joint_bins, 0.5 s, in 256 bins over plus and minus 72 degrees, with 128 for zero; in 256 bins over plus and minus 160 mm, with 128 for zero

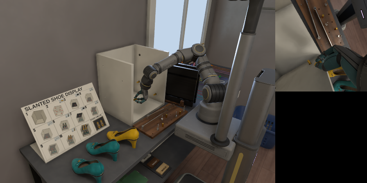R joints 40 50 86 116 110 -61 62, 462 178 184, 79 19 -58, -57 -13 -81, 2, tips 12 32 104, 20 44 105, 5 50 105. Torso joints 574. Base. Camera -232 986 773, 58 -68 -45, -76 -65 2

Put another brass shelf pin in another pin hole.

138 126 130 130 106 143 106 0 128 128 128 128 128 128 128 128 128 128 128 128 128
